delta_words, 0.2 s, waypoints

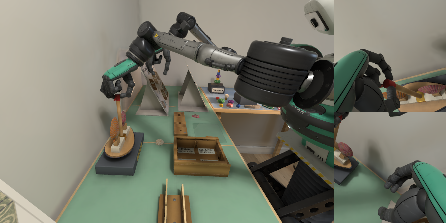R -32 123 689, 0 100 0, -100 0 -8, 35, tips 15 22 125, 23 71 126, 7 72 125, -10 40 66, -22 39 60. L -156 182 488, -3 100 -3, 96 3 28, 4, tips 18 -34 105, 21 -59 109, 6 -45 63, -10 -43 56, -22 -42 51. Camera 406, 1 41 91, 100 -3 0

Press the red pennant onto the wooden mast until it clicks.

R left 1 tipaway 0t500500500i500501500r500500499l500500499 L left 1 down 2 tipaway 0 open 3t500503502i498500500m500500500r500501500l500500500
